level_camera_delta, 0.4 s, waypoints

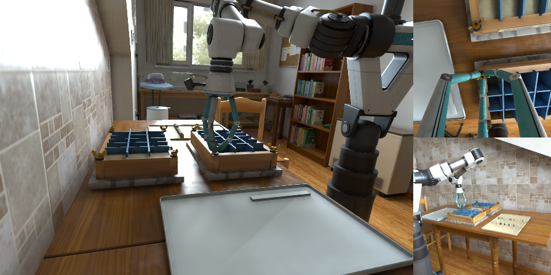R 35 197 633, -1 100 0, 36 1 93, 10, tips 0 -11 199, 12 4 200, -9 7 199. Base. Camera 288, 1 26 97, 100 -5 0

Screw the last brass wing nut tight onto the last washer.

R500501499500619500490t501507498i489500497m509492496 B500500500
